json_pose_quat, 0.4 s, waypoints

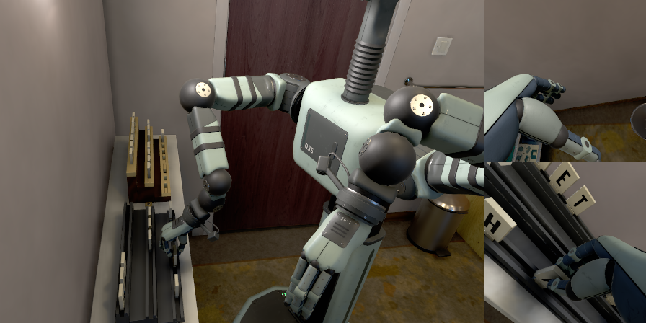R 482 -110 62, 0 -1 -100, 94 -35 0, 6, tips 12 28 105, 20 46 106, 5 47 105, -8 34 56. L 461 343 433, 0 0 -100, -96 -29 0, 81, tips 13 10 103, 18 -89 104, 3 -89 105, -11 -90 102. Base. Camera 767 573 862, -48 -68 -55, -85 52 10
{"right": {"position": [0.482, -0.110, 0.062], "rotation": [0.003, 0.822, 0.570, -0.004], "gripper": 0.006, "thumb": [0.012, 0.028, 0.105], "index": [0.020, 0.046, 0.106], "middle": [0.005, 0.047, 0.105], "ring": [-0.008, 0.034, 0.056]}, "left": {"position": [0.461, 0.343, 0.433], "rotation": [0.001, 0.803, -0.596, 0.001], "gripper": 0.081, "thumb": [0.013, 0.010, 0.103], "index": [0.018, -0.089, 0.104], "middle": [0.003, -0.089, 0.105], "ring": [-0.011, -0.090, 0.102]}, "base": [0.000, 0.000, 0.000]}

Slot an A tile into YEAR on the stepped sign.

{"right": {"position": [0.473, -0.138, 0.119], "rotation": [0.003, 0.822, 0.570, -0.003], "gripper": 0.000, "thumb": [0.014, 0.042, 0.100], "index": [0.019, 0.039, 0.104], "middle": [0.004, 0.044, 0.103], "ring": [-0.008, 0.034, 0.052]}}
